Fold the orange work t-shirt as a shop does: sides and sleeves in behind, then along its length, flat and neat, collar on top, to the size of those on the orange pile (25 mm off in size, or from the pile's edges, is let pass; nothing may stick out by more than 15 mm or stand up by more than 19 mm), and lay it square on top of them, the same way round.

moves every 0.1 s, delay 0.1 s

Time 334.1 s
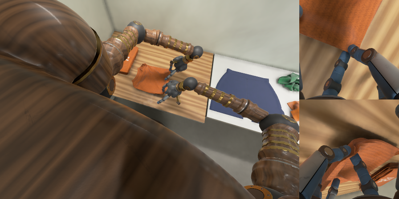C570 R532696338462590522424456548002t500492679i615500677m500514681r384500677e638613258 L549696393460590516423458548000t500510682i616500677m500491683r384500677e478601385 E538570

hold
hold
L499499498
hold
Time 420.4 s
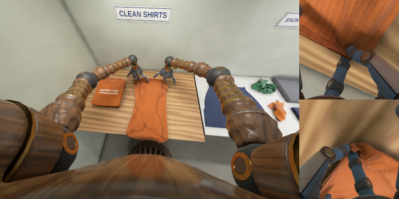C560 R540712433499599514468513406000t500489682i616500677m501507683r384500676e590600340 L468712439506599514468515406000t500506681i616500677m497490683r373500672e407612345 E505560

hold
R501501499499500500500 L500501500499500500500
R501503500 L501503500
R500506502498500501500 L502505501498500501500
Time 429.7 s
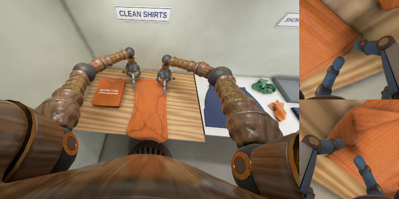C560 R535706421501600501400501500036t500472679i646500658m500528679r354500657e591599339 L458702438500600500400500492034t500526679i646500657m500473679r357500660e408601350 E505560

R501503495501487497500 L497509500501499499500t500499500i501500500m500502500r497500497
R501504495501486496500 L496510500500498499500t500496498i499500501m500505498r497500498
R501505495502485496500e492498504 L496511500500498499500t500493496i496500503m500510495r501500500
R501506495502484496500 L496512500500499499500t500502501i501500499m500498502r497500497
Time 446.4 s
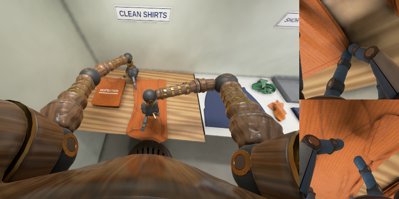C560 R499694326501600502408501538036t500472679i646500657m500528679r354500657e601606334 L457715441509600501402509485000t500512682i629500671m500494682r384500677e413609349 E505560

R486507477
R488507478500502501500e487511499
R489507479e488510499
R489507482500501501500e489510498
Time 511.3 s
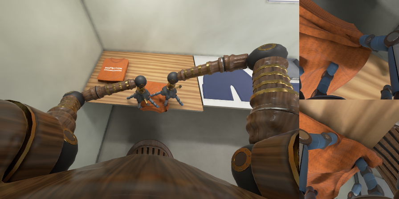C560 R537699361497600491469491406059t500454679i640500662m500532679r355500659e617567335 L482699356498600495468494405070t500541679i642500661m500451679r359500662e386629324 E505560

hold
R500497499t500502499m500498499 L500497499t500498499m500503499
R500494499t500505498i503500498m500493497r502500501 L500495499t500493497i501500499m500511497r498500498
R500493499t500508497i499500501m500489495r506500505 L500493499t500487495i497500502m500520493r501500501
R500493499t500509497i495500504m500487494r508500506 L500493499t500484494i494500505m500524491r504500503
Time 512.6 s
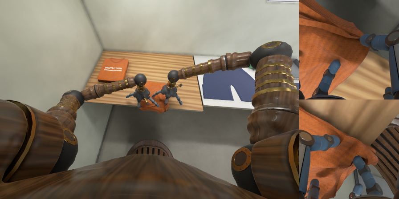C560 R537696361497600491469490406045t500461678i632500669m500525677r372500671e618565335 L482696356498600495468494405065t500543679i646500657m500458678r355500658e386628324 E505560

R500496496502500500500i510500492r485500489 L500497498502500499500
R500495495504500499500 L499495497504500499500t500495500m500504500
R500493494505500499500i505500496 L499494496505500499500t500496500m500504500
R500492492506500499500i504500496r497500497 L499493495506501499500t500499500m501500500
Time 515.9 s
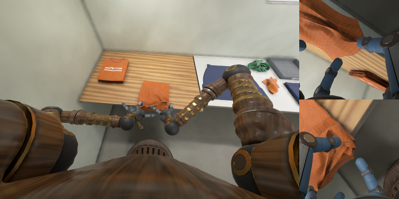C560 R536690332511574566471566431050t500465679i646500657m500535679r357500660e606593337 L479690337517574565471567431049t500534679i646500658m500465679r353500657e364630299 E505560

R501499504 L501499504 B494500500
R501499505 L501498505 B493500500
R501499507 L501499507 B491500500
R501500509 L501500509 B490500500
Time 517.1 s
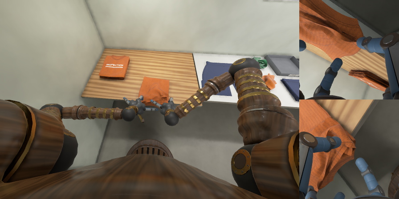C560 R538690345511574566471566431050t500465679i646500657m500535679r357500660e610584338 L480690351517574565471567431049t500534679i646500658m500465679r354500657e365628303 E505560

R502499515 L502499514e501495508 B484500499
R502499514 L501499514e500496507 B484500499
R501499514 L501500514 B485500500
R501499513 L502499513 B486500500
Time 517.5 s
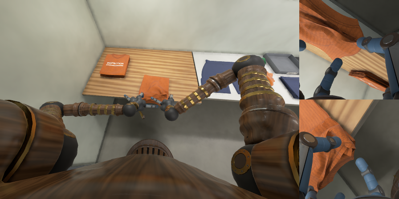C560 R538690352511574566471566431050t500465679i646500657m500535679r357500660e611580338 L480690358517574565471566431049t500534679i646500658m500465679r354500657e365626306 E505560

R502500512 L501499512 B487500500
R502499511 L501499512 B487500500
R501499510 L501499510 B489500500
R501499508 L501499508 B490500500
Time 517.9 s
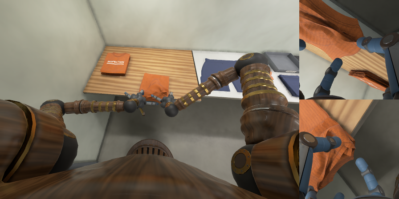C560 R539690358511574566471566431050t500465679i646500657m500535679r357500660e612578338 L481690364517574565471566431049t500534679i646500658m500465679r354500657e366626308 E505560

R501499507 L501500507 B492500500
R501500506 L501500506 B493500500
R501500504 L501499504 B495500500
R501499502 B497500500
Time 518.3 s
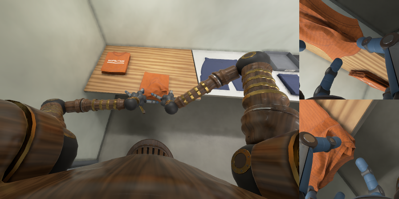C560 R539690362511574566471566431050t500465679i646500657m500535679r357500660e612576338 L481690368517574565471567431049t500534679i646500658m500465679r354500657e367626309 E505560

L500499500
hold
hold
hold
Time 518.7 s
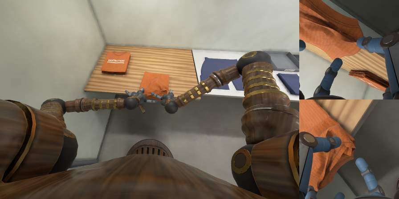C560 R539690363511574566471566431050t500465679i646500657m500535679r357500660e612576338 L481690368517574565471567431049t500534679i646500658m500465679r354500657e367625309 E505560

hold
R500501499501500500500t500495500m500505500e504507497 L500501498501500500500t500504500m500496500
R500504499502500500500t500490500m500510500e505514495 L500504498502500500500t500510500m500491500
R500506498503500500500t500485500m500515500e504519494 L501505499503500499500t500514500m500486500
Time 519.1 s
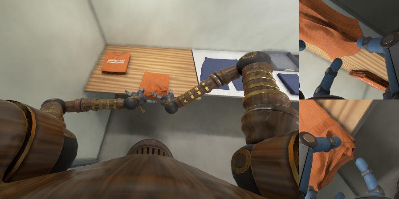C560 R539690363511574566471566431053t500464679i646500657m500536679r357500660e613577337 L481690368517574565471567432051t500535679i646500658m500464679r354500657e367626309 E505560

R500506498503500499500t500483500m500517500e503520494 L500506498503501499500t500516500m500483500
R500507498504501499500t500483500m500518500e501519496 L500508498504501499500t500517500m500482500
R501508499505501499500 L499509499505500499500t500513500m500486500
R500510499505500499500 L500509498505500499500
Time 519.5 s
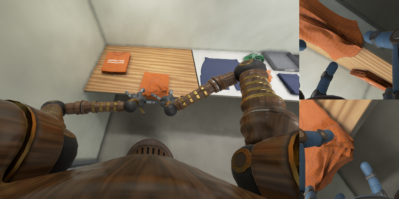C560 R539693362512571570471570434092t500443679i646500657m500555679r357500660e614585335 L481693368519570568471571435089t500555679i646500658m500446679r354500657e366627306 E505560

R500510500505500500500 L500509499505500499500
R500511500505501500500 L500510500505500499500
R501511501506501499500 L500511501505501499500
R500510503506500499500e496518496 L500510503506501499500
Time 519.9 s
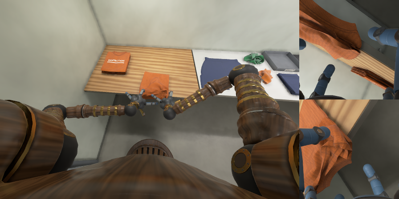C560 R539697363513565575471575440104t500438679i646500657m500562679r357500660e611592334 L481697368520565574472576441104t500562679i646500658m500438679r354500657e367631303 E505560

R501510505505500499500e500519493 L501510504506501499500
R502510506505501499500e501519492 L502509506505500499500
R502508508505501499500e502517492 L502508508504500499500
R501507510505500499500e503515492 L501507509504501500500
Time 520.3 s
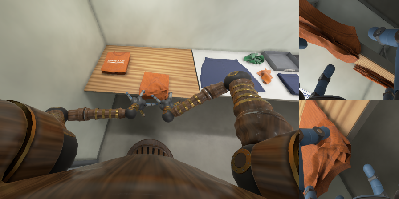C560 R540702366515559579472580446104t500438679i646500657m500562679r357500660e611600332 L482702371521558578473581447105t500562679i646500658m500438679r354500657e368634300 E505560

R501506510504500500500e503514492 L502506510505501500500
R502504510504500500500e505511492 L502504511
R502503511e505509492 L501503511502500499500
R502502511 L501501511
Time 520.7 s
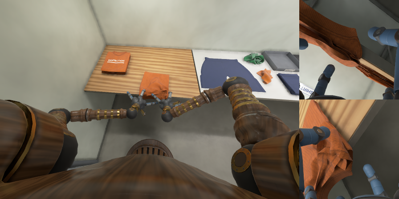C560 R540705371516554583473583451104t500438679i646500657m500562679r357500660e612606328 L482705376522553582473584452105t500562679i646500658m500438679r354500657e370636299 E505560

R502501510 L501501510
R501500510 L502500509
R501499510 L501499509
R501499509 L501499509
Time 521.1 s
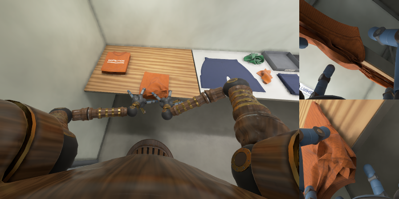C560 R541706376516553583473583452105t500438679i646500657m500562679r357500660e613607328 L483706381523553582474584453105t500562679i646500658m500438679r354500657e371636301 E505560

R501499507 L501499508
R501499506 L501499506
R501498506 L501499505
R500498505 L501499504
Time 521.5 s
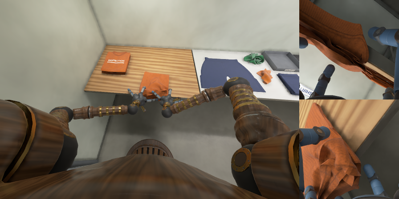C560 R541706379516553583473583452105t500438679i646500657m500562679r357500660e613606328 L483706385522553582474584453105t500562679i646500658m500438679r354500657e372636302 E505560

R500499504 L501499504
Le501498506
hold
L500498499
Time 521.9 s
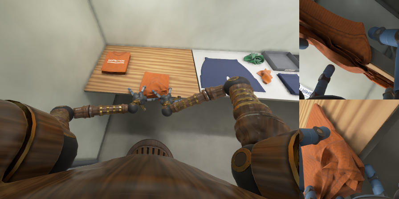C560 R541706382515553583473583452105t500438679i646500657m500562679r357500660e613605329 L483706387523553582474584453105t500562679i646500658m500438679r354500657e372635304 E505560

hold
R501499499
hold
hold
hold
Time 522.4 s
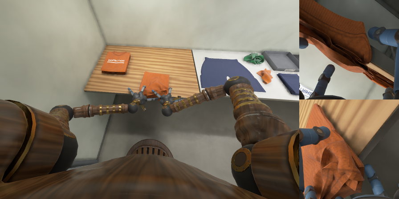C560 R541705381515553583473583452105t500438679i646500657m500562679r357500660e613605328 L483705387523553582474584453105t500562679i646500658m500438679r354500657e372635304 E505560

hold
R500498499t500505500m500495500r497500498 L500498498t500494500m500505500
R500497498
R500497498t500505500m500495500 L499497498t500494500m500506500
R500497498t500505500m500495500 L499497498t500494500m500506500
R499496497t500505500m500495500 L499497498t500494500m500506500
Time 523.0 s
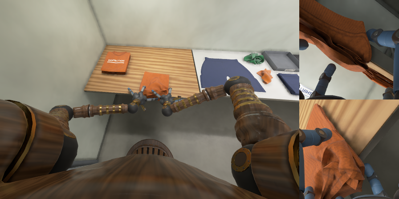C560 R541705381515553583473583452095t500443679i646500657m500557679r355500658e613604329 L483705386523553582474584453094t500556679i646500658m500443679r354500657e372635304 E505560

Rt500505500m500495500 L500496498t500494500m500506500
R499497498t500505500m500495500 L500496498t500494500m500506500
R499497498t500505500m500495500 L499497498t500499500m500506500
R499497497t500505500m500495500 L499497498m500506500
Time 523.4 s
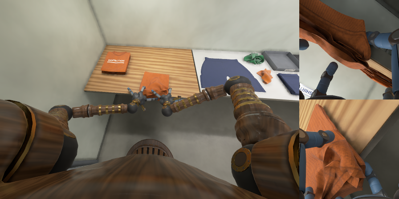C560 R541703381515553583473583452083t500449679i646500657m500552679r354500657e613604329 L483703386523553582474584453080t500549679i646500658m500450679r354500657e371634304 E505560

R500497498499500500500t500505500m500495500 L499497498499500501500m500506500
R500497498t500505500m500495500 L500497497m500506500
R500497498t500505500m501500500 L500497498500500500500m500506500
R499496498t500505500m500501500 L500497498m500506500
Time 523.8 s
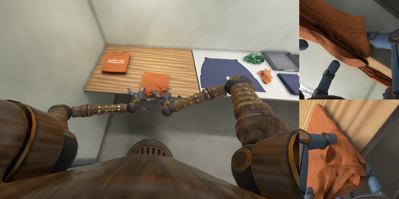C560 R540702380515554583473583451071t500456679i646500657m500546679r354500657e613603329 L482702385522554581473584452073t500550679i646500658m500457679r354500657e370633304 E505560

R499496498t500505500m500502500 L499496497m500506500
R499497497t500505500 L499496497m500506500
R500497497t500505500 L500497498m500506500
R500498498499500500500t500505500 L500498498499500500500m500506500
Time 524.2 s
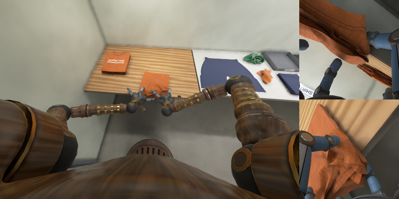C560 R540701379515554583473583451065t500462679i646500657m500547679r354500657e613603329 L482701384522553582473584452066t500550679i646500658m500464679r354500657e370633303 E505560

R500498499t500505500 L500498498498500500500m500506499
R500498498498500501500t500505500 Lm500506499
R500498498t500505500 L499498499499500501500m500506500
R499498498498500500500t500505500 L499498498498500501500m500505500
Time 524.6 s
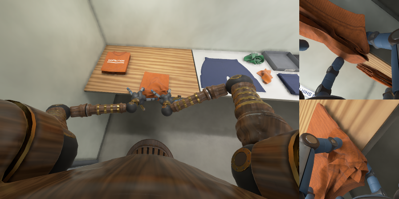C560 R540701379515556582473582449059t500469679i646500657m500547679r354500657e614602329 L482701384522555580473583451059t500550679i646500658m500471679r354500657e369632304 E505560

Rt500505500 L499498498498499500500m500505500
R499498498499500500500t500505500 L500498498498499500500m500505500
R500498498498500501500t500505500 L500498498m500505500
R500499498498499501500t500505500 L499499498498500500500m500505500
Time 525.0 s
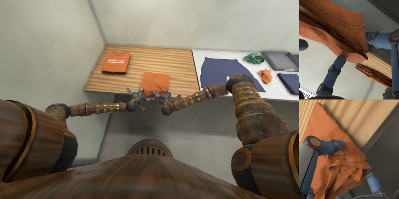C560 R539700378515558580473581448052t500475679i646500657m500547679r354500657e614601329 L482700384521557579473581448053t500550679i646500658m500477679r354500657e369631305 E505560

R499499498498499500500t500505500 L499499498498500500500m500506500
R499499498498500500500t500506500 L500499498498500501500m500506500
R499499499498500501500t500506500 L500499498498500501500m500506500
R500499499498500501500t500506500 L499499499498500500500m500506499
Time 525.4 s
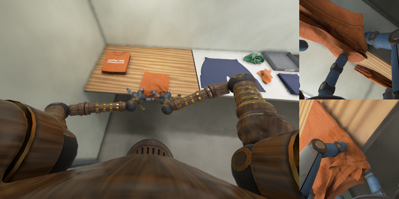C560 R539700378514560579472579445046t500482679i646500657m500547679r354500657e615600329 L481700383521560577473579446046t500550679i646500658m500484680r354500657e369630306 E505560

R500499498498500500500t500506499 L500499499498500500500m500506499
R500499498498500500500t500506499 L500499499498500501500m500506500
R500500499t500505500 Lm500505500
R500500499t500505500 L499500498m500507501
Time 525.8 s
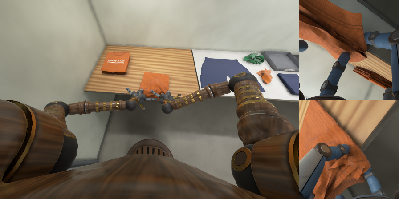C560 R539700377514563577472577442038t500489679i646500657m500547679r354500657e616599329 L481700383521562575472578443040t500550679i646500658m500490679r354500657e369629307 E505560

R499500499499500500500t500505500 Lm500507500
R499500498t500506501 L499500498499500500500t500489497i497500502m500514491r502500502
Rt500507498i499500501m500493498r501500501 Lt500479493i492500506m500525479r506500505
Rt500514490i494500505m500478493r506500505 L500500499t500474490i492500506m500531474r509500508
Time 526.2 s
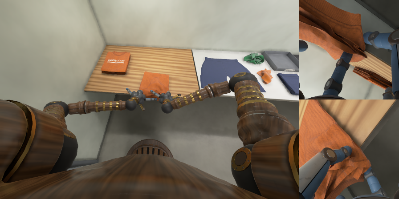C560 R538700377514564576472576441032t500495680i646500657m500547679r354500657e616599329 L480701382520563575472577443028t500547679i645500658m500500679r354500658e368629307 E505560

R500500499t500520483i492500506m500467486r508500506 Li492500506m500523486r508500506
Rt500518486i492500506m500470486r508500506 Li492500506m500519489r508500506
Rt500516492i492500506m500478490r508500506 Lt500485493i492500505m500519487r508500506
Ri492500505m500479490r508500505 Lt500482492i492500505m500518486r508500505
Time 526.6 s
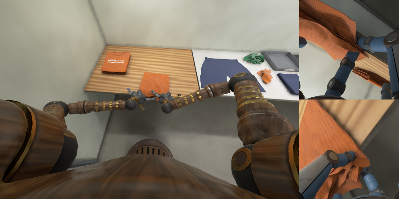C560 R538701377514564576472576441004t500506672i638500663m500530673r362500663e615599329 L480700382520563575472577442002t500537677i635500666m500515670r364500666e368628307 E505560

Rt500516491i492500505m500477489r508500505 Li492500505r508500505
Rt500515490i492500505m500475487r508500505 Lt500480490i493500504m500517485r506500504
Rt500515489i493500504m500474486r507500504 Li492500504r507500504
Ri493500504r507500504 Li493500504r505500503
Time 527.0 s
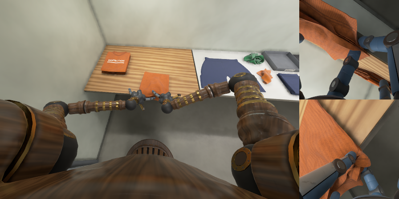C560 R538701377514564576472576441004t500509674i629500670m500533676r371500670e615599329 L480701382520563575472577442000t500538677i625500672m500518668r373500672e368628307 E505560

Ri493500504r507500504 Li494500503m500513489r502500501
Ri494500503r506500503 Li495500503r502500501
Ri494500503r506500503
Ri495500503r505500503
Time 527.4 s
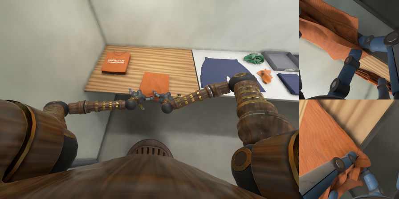C560 R538701377514564576472576441004t500509674i620500674m500533676r380500674e615599329 L480701382520564574472577442000t500538678i617500676m500521666r378500675e368628307 E505560

Lr501500500
Lr501500500
Lr502500501
R500498500 L500498499r503500501
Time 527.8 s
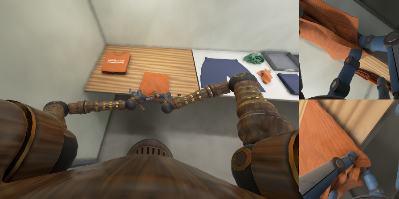C560 R538701377514564576472576441004t500509674i616500677m500533676r384500677e615599329 L480701382520564574472577442000t500538678i616500677m500521666r380500675e368628307 E505560

R500496500 L501495500
R500494500 L501493500r502500501
R500492501 L501492500r502500501e500495505
R501491501 L500491501e500494506
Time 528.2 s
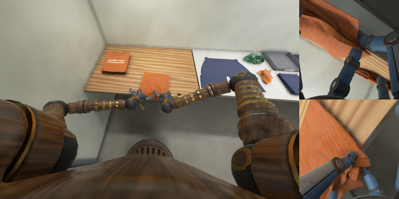C560 R538699377514564576472576441004t500509674i616500677m500532676r384500677e616598330 L480699382520564574472577442000t500538678i616500677m500521666r383500677e368628307 E505560

R501491500 L500490501r501500500
R500490500 L500490501
R500489501 L500489501
R501489501 L501490501
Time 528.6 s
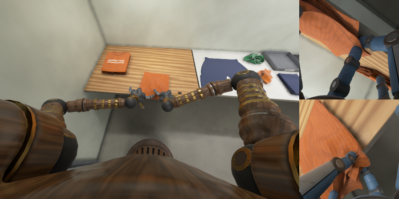C560 R538695378514564576472576441004t500509674i616500677m500532676r384500677e617596330 L480695383520564574472577442000t500538678i616500677m500521666r385500677e367626309 E505560

R501490501 L501490501
R500492501 L500491500
R500493500 L500492500
R500494500 L500494500
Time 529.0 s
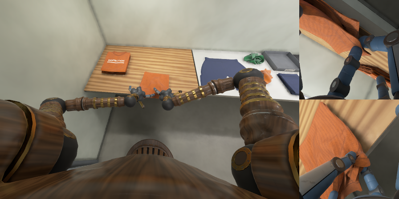C560 R538691379514564576472576441004t500509674i616500677m500532676r384500677e618593330 L480691384520564574472577442000t500538678i616500677m500521666r385500677e367624310 E505560

R501495500 L500495500
hold
hold
R500499499
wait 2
R499499499
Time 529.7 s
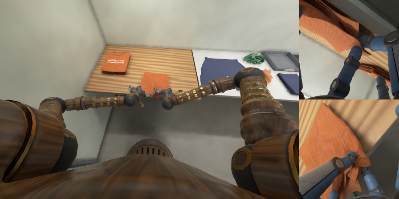C560 R538690379514564576472576441004t500509674i616500677m500532676r384500677e618592330 L480690384520564574472577442000t500538678i616500677m500521666r385500677e366624310 E505560

hold
hold
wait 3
R500497500499499500500 L501497500
R500495501 L501495501499499500500
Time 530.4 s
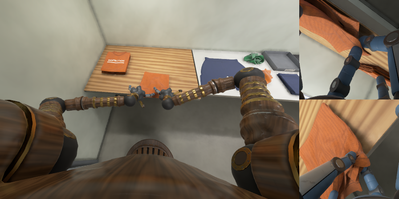C560 R538690379514564576472576441004t500509674i616500677m500532676r384500677e618592330 L480690384520564574472577442000t500538678i616500677m500521666r385500677e366624310 E505560

R501494501499500501500 L501494501
R501493501499500501500 L501493502499500500500e501492508
R501492502498500500500 L500491502498500500500e500490510
R501492503498500500500 L500491502498500501500e501492509
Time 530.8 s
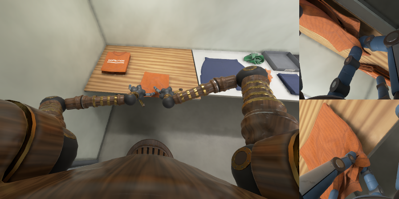C560 R538687380513565575472575440004t500509674i616500677m500532676r384500677e619589330 L481688385520565574472576441000t500538678i616500677m500521666r385500677e367622312 E505560

R501490503498500500500 L501491503498500501500
R501489504498500500500 L501489504498500500500
R501489504498500501500 L501489504498500500500
R501488504498500501500 L501488505498500501500
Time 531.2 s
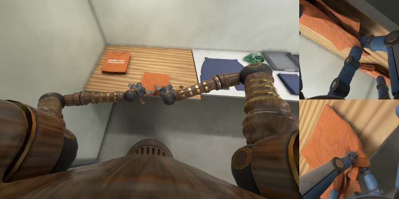C560 R538684382513568572472572437004t500509674i616500677m500532676r384500677e620585331 L481684387519567571472573438000t500539678i616500677m500521666r385500677e367619315 E505560

R501487505497499501500e503484501 L501487505497500501500
R501488505497499500500e501482503 L501487505497500500500
R501487506497500500500e501485502 L501487505497499500500
R500487506497500501500 L501486506497499501500
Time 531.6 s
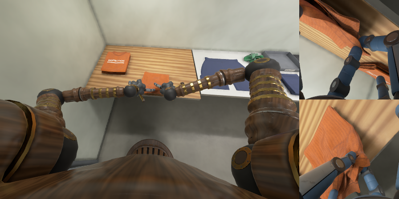C560 R539679384512571570472570434004t500509674i616500677m500532676r384500677e621579331 L481679389519570568471571435000t500539678i616500677m500521666r384500677e367615319 E505560

R501486507497500501500 L501486507497500501500
R501486507497500501500 L501487507497500501500
R502487507497500501500 L501486508497500500500e503487512
R502487508497499500500 L501487508497500500500e503486512
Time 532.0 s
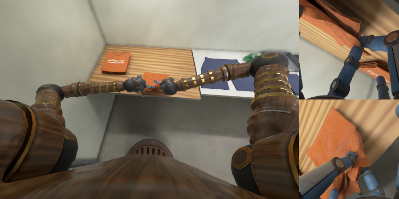C560 R539673387511574566471566431004t500509674i616500677m500532676r384500677e623573331 L481673392517574565471567432000t500539678i615500677m500521666r384500677e368610323 E505560

R501487509496499500500 L501487508497500501500
R500487510497500501500 L501487509497500501500
R501488509497500501500 L501488510497499501500
R501488509497499501500 L501488510497499501500
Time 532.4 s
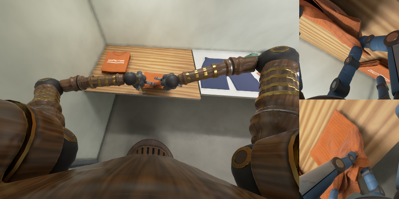C560 R539668391510577562471562427004t500509674i616500677m500532676r384500677e624567331 L482668396517577561471563428000t500539678i615500677m500521666r384500677e369604328 E505560

R502488510497500501500 L502488509497500500500
R502489510497500501500 L501489509497500500500
R501489509496500501500 L501489510497500501500
R501490509497500500500 L501490509497500501500e506487511
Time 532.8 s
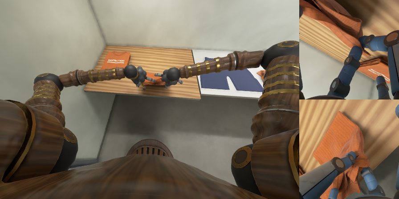C560 R540663396509581559470558424004t500509674i616500677m500533676r384500677e624561331 L482663401516580558471559425000t500539678i615500677m500521666r384500677e371600331 E505560

R501490509497499500500 L501491509497500500500t500478490e505488509
R501491508497499501500 L501491508497500500500
R501491508498500501500 L501491508498500501500
R501492507498500501500 L501492507498500501500
